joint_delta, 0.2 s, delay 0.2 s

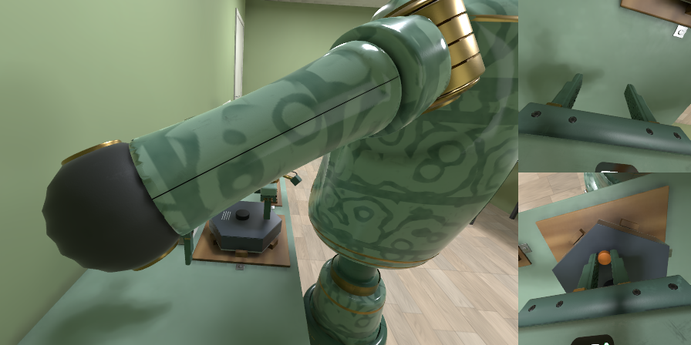R joints 57 25 -98 111 83 -100 102, 288 -65 96, -2 -1 -100, -34 94 0, 21. L joints 60 50 -85 103 91 -90 13, 402 250 123, 0 0 -100, -94 -35 0, 70. Torso joints 454. Base. Camera 81 569 512, 33 -86 -38, -92 -38 6

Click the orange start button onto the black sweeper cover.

R496499500493493506493481 L500500500499500500499500 B500500500
